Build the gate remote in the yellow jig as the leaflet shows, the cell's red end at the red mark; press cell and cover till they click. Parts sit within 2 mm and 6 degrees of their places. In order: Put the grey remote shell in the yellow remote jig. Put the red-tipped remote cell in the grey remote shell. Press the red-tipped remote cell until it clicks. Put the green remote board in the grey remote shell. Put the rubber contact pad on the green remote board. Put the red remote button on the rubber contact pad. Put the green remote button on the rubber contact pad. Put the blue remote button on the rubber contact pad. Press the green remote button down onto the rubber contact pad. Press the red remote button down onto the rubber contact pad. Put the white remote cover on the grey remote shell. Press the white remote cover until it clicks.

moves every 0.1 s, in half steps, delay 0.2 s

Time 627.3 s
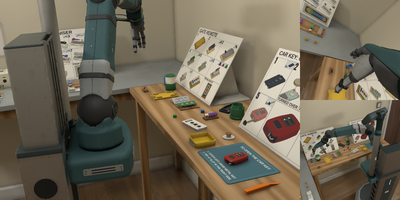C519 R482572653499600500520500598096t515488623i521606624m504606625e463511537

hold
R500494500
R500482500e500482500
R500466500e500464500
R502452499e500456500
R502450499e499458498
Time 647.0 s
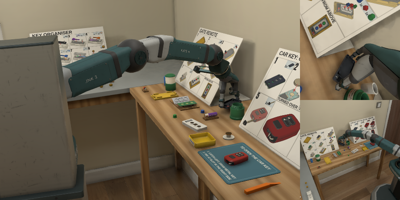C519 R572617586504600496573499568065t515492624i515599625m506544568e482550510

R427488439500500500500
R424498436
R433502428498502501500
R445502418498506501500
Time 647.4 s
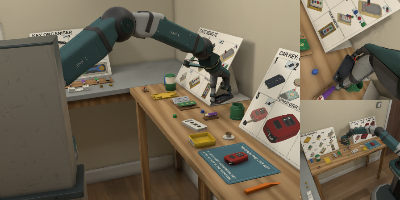C519 R558610574505600497573498568065t515492624i515599625m506544568e472520502

R469502408500510503500
R488502403500512503500
R498502399497514503500
R499500398498516501500
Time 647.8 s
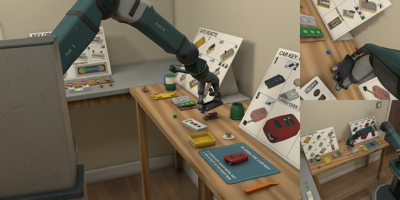C519 R548610556505600497577498564065t515492624i515599625m506544568e466508492

R497500398498516501500
R491500397498516501500
R487500398498516501500
R484500398498518501500
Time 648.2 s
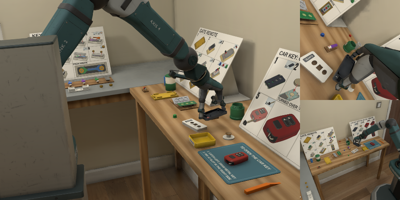C519 R547610537504600496583498556065t515492624i515599625m506544568e463503485

R481500398498518501500
R478500400500518500500
R473500407500516500500
R470500413498516501500
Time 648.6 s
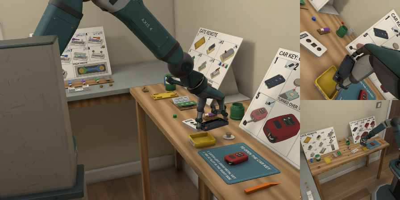C519 R543610515503600496589499545065t515492624i515599625m506544568e459497476

R473500423498514501500
R477500436498512501500
R480502449498510501500
R483500459498508501500
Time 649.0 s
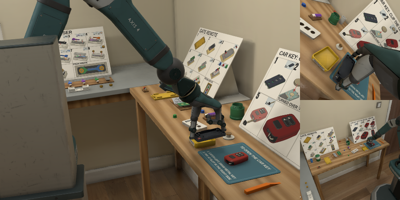C519 R536610497503600496594499534065t515492624i515599625m506544568e452492469

R489500475
R498500491500502500500
hold
hold
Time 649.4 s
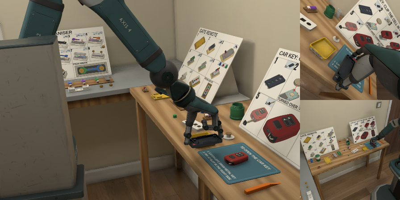C519 R532610488502600496596499528065t515492624i515599625m506544568e449491466

hold
hold
B501500500
B506500500
B513500500
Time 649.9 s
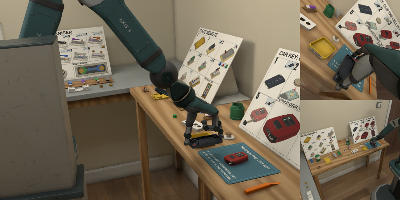C519 R533611488502600496596499528065t515492624i515599625m506544568e449491466

B520500500
B527500500
B534500500
B540500500
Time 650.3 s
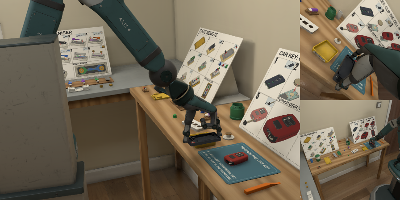C519 R532611493502600496596499528065t515492624i515599625m506544568e449491471

B545500500
B551500500
B556500500
B560500500
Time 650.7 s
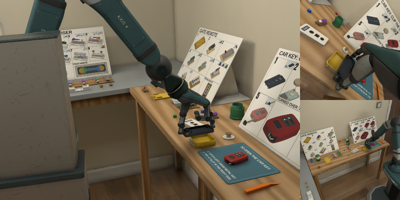C519 R529611510502600496596499528065t515492624i515599625m506544568e446491488

B564500499
B567500499
B569500500
B570500500
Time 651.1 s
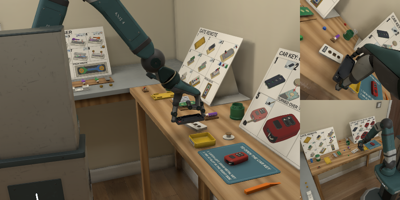C519 R525611539502600496596499528065t515492624i515599625m506544568e441491521

B571500499
B571500499
B570500500
B569500500
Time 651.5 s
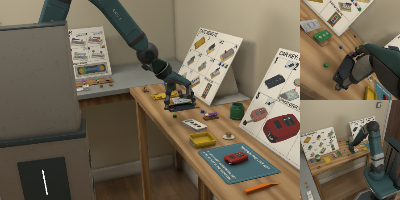C519 R520611570502600496596499528065t515492624i515599625m506544568e436491552

B567500499
B564500499
B561500500
B556500500
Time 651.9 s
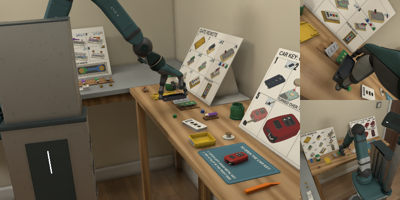C519 R516611596502600496596499528065t515492624i515599625m506544568e433491574

B552500500
B547500500
B541500500
B534500499
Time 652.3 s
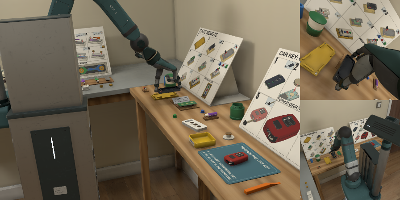C519 R512611621502600496596499528065t515492624i515599625m506544568e429491599

B528500499
B521500500
B514500500
B507500500
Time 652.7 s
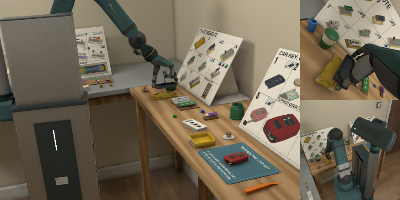C519 R510611636502600496596499527065t515492624i515599625m506544568e427491615

hold
hold
hold
hold
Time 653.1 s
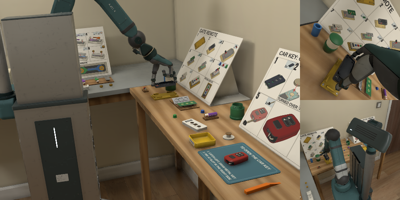C519 R509611640502600496596499527065t515492624i515599625m506544568e426491618

R497514497
R495526494t499508501m500500499
R496532495
R497530497499498498500
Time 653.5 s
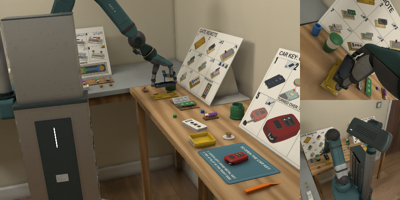C519 R509613640502600496596499527065t515492624i515599625m506544568e428492619

R499524498t500507502i500494501
R499518498t500506502i500495501m500500501
R500510500t500505501m500499502
Rt501506501
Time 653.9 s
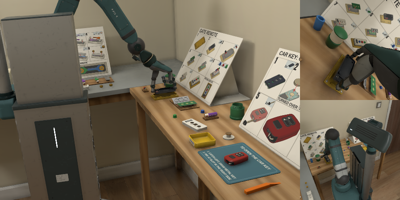C519 R509618639503600495596499528065t515492624i515599625m506544567e432494619

Rt501507501i500494501
Ri500493501
Ri500494501m500501499
R497502500t500505501i500495501m500501500
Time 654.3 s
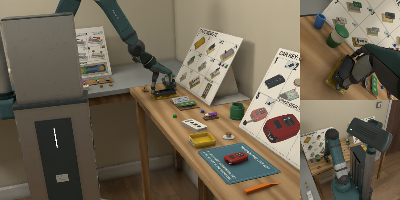C519 R509619639503600495596499528064t515492624i515599625m506543569e432494620

hold
R500504500t500504501i500496501m500500502
R500506500
R500506500m500499502
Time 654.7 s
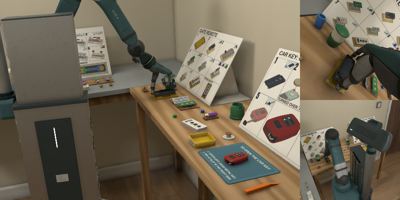C519 R508620639503600495596499528065t515492624i515600625m506544569e433494620

R500504500t500504501i500496501
R500502500m500500502
Rm500500501
Rt500506501i500494501
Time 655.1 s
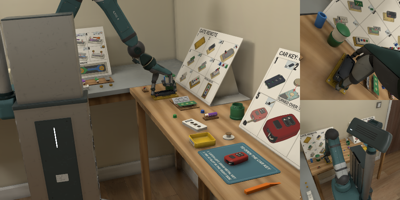C519 R508621639503600495596499528065t515492624i515600625m506543571e434494620

Rt500507501i500493501m500500498
Rm500500497
R499500498i500494501
R497500497501502502500t500504501i500496501m500500499
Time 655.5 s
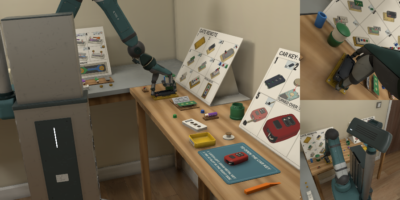C519 R508621639503600495596499528064t515492624i515599625m506544570e434494620

Rt500501500i500499500m500500501
R499500498500500500500t500498500i500501500
Rt500496499i500502500
R500500500t500495499i500504500m500500501
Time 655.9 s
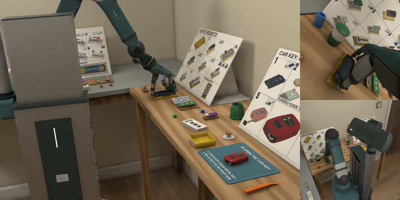C519 R508621639502600495596499527065t515492624i515601624m506543570e433494620

Rt500495499i500506499m500500502
Rt500498500i500504499m500500503
Ri500501500m500500503
hold
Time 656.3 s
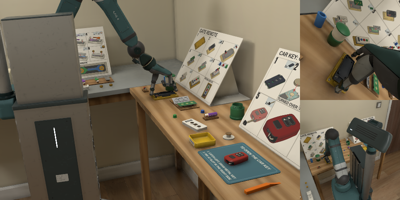C519 R508621639502600495596499527074t515486622i515606623m506543572e433494620

hold
R500498500m500500501
R500488500
R499474498t500506502i500490502
R500462494500502500500t500512502i500483502
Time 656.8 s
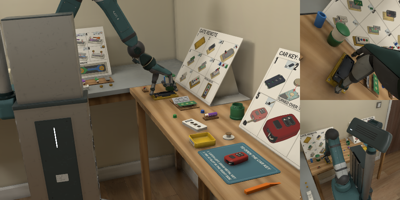C519 R508621639502600495596499527073t515487623i515606624m506543574e433494620

R504456489i500484501
R504460486500502500500t500512500i500488500
R504470486500504500500t500509499i500489500
R503484492t500509499i500488500
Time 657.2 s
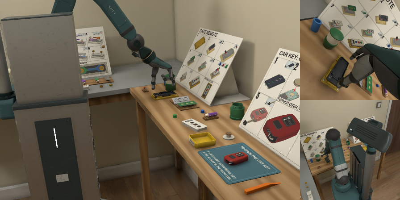C519 R508612637502600495596499526053t515498625i515589625m506543574e427491618

Rt500511500i500488500
Rt500512500i500488500
Rt500512500i500489500
Rt500510500i500494500
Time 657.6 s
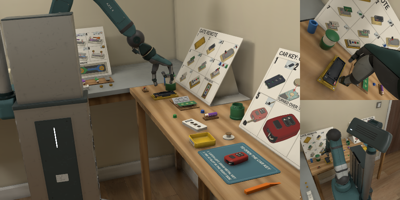C519 R509609636502600495597499525035t515510624i515576625m506543574e424490617

Rt500509500i500496500
Rt500499500i500497500
Rt500501500i500494499m500500498
R500496500t500504500i500499500m500501500
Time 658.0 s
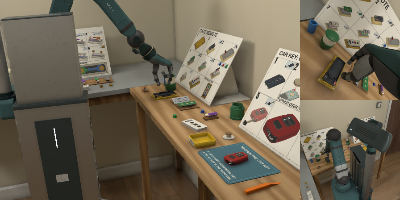C519 R509609636502600495597499525018t515522624i515567626m506543574e424490617

R500480500t500505500i500501500m500500501
R500466503498496501500t500502500m500500501
R497466508490486506500t500503500
R495474515482474510500t500502500
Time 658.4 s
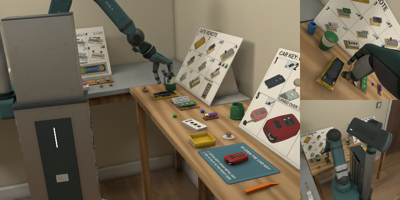C519 R509606636502600495597499525015t515525624i515566625m506544574e423490617

R494486521478464514500
R492494525473456518500
R492498528472450519500
R491500529472446519500
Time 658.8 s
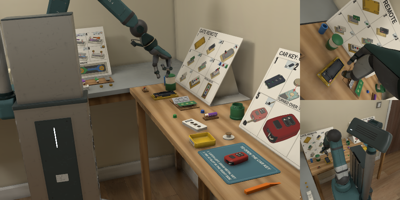C519 R507602639496597478586515549014t515527624i515567626m506544574e421489618

R488500529474444519500
R485500529474442519500
R485502529477442520500
R487502527479442521500
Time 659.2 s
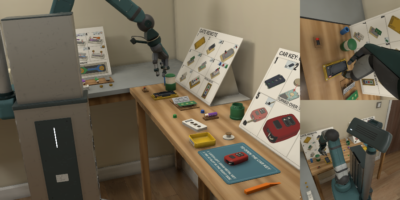C519 R505601644496591459560535572014t515527624i515567626m506544574e424490620

R485502526481442521500
R485502526483442520500
R484502524484440521500
R484502521485440523500
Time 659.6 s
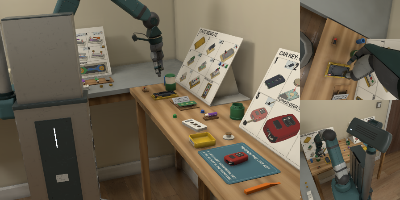C519 R502601649506583444511555583014t515527624i515567626m506544574e430494626

R484500521487442525500
R484500521490442525500
R484500521492440525500
R484500519494440526500
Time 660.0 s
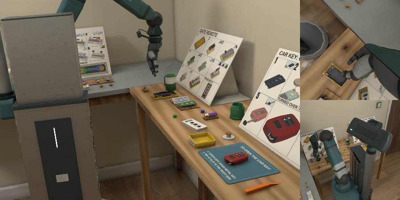C519 R499601654518579442464560571014t515527624i515567626m506544574e435497631

R483500517496442530500
R484500519498444531500
R486500517499444533500
R485500516502444533500
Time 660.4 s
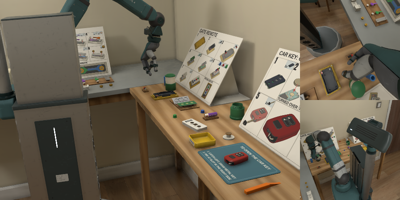C519 R496601658525582448429552548014t515527624i515567626m506544574e437500635

R483498517503444534500
R486498517504446536500
R489500518507450536500
R487504516507454536500
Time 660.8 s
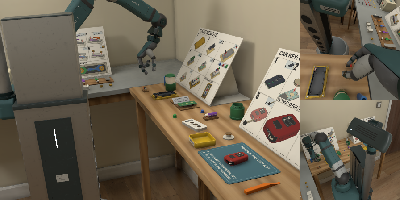C519 R492601663522590462404527508014t515527624i515567626m506544574e442506642

R486510515509458535500
R490520513508464530500
R494536508505476522500
R497548505503488513500
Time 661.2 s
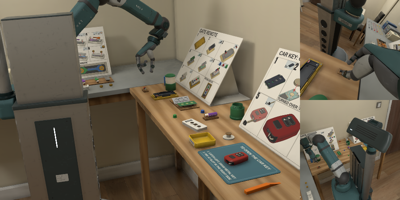C519 R489603666510596473402504480014t515527624i515567626m506544574e445510645

R497546503502494506500
R498536501
R500520500
hold
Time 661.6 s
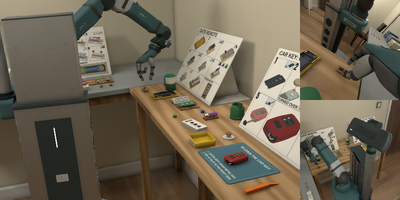C519 R488613667504597476405496471014t515527624i515567626m506544574e450518649

hold
hold
R494512490
R489524484500502500500
R488528486
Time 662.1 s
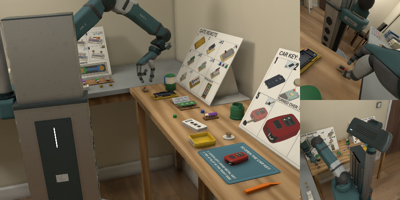C519 R488614667504597476404496471014t515527624i515567626m506544574e450518649

R493528492
R497524497
R499518498
hold
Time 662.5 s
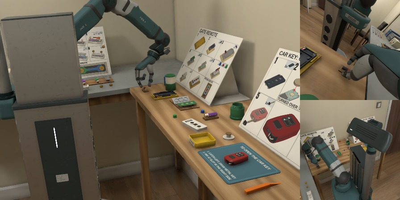C519 R486620665503597476404496472014t515527624i515567626m506544574e451518649

R500502500
Rt500505500i500495500
hold
Rt500505500i500494500
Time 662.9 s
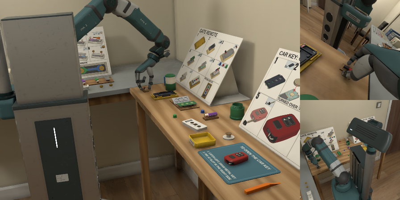C519 R486622664503597476404496472014t515527624i515567626m506544574e452519650

Rt500505500i501494500
Rt500504500i501494500
Rt500505500i501494500
Rt500505500i500497500
